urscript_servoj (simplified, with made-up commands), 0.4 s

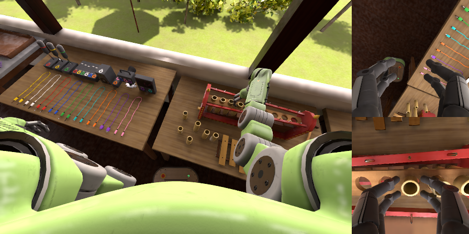R joints 26 33 21 35 143 110 46, 571 -446 184, -4 -2 -100, 31 95 -3, 43, tips 19 -30 147, 18 30 147, -18 30 146, -18 -30 146. L joints 66 -7 89 36 108 161 -129, 259 599 387, 0 0 -100, 99 15 0, 64, tips 18 40 147, 18 -39 146, -18 -39 146, -18 40 146. Torso joints 818. Base. Head 0 63. Camera 96 0 925, 45 0 -89, 0 -100 0
right: servoj([0.4565, 0.5836, 0.3678, 0.6066, 2.4878, 1.9286, 0.8064])
right: rq_move(168)
right: set_thumb([0.019, -0.030, 0.147])
right: set_index([0.018, 0.030, 0.147])
right: set_middle([-0.018, 0.030, 0.146])
right: set_ring([-0.018, -0.030, 0.146])
left: servoj([1.1551, -0.1227, 1.5530, 0.6221, 1.8902, 2.8135, -2.2595])
left: rq_move(126)
left: set_thumb([0.018, 0.040, 0.147])
left: set_index([0.018, -0.039, 0.146])
left: set_middle([-0.018, -0.039, 0.146])
left: set_ring([-0.018, 0.040, 0.146])
set_torso([0.818])
set_base([0.000, 0.000, 0.0000])
set_head([0.0001, 1.0987])

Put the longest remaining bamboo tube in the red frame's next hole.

right: servoj([0.4546, 0.5333, 0.4533, 0.6395, 2.4355, 2.0270, 0.7558])
right: rq_move(163)
right: set_index([0.018, 0.032, 0.147])
left: servoj([1.1561, -0.1230, 1.5533, 0.6222, 1.8907, 2.8133, -2.2603])
left: rq_move(125)
left: set_thumb([0.018, 0.041, 0.147])
left: set_index([0.018, -0.040, 0.147])
left: set_middle([-0.018, -0.040, 0.147])
left: set_ring([-0.018, 0.040, 0.147])
set_base([0.000, 0.000, 0.0002])
